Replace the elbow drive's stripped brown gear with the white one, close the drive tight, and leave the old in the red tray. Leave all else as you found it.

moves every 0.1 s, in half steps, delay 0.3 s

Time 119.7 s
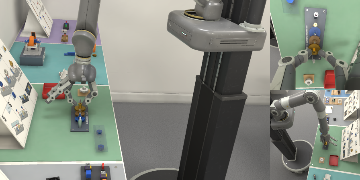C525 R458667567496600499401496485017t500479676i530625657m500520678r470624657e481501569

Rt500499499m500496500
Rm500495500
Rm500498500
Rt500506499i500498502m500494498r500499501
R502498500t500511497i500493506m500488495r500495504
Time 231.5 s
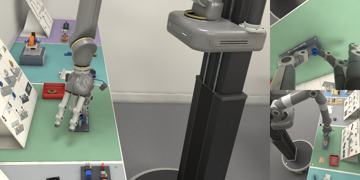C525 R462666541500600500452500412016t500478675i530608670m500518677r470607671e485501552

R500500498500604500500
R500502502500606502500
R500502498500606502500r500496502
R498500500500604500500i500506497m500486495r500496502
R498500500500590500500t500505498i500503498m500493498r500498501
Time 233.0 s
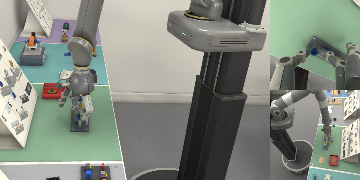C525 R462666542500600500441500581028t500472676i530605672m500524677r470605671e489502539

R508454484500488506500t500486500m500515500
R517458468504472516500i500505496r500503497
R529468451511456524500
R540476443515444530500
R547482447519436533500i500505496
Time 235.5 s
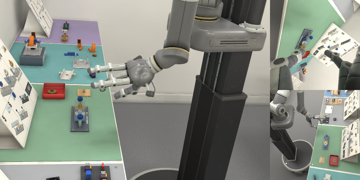C525 R491635533427567513439445443060t500457676i530625657m500541678r470624657e543493498

hold
R500500500
hold
hold
hold
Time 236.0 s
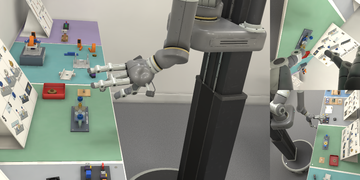C525 R491635533427567513439445443060t500457676i530625657m500541678r470624657e543493498

done
